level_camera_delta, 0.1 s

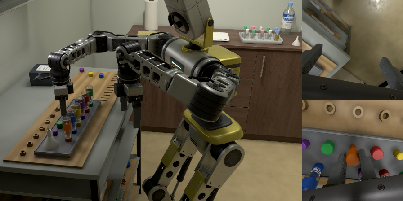R -337 665 1235, 0 100 1, -22 -1 98, 24. L -61 547 991, 0 100 0, 38 0 -92, 110. Base. Camera 1607, 0 45 90, 100 -1 0

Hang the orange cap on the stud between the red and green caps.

R500503501500500500496 L500500500 B500500500
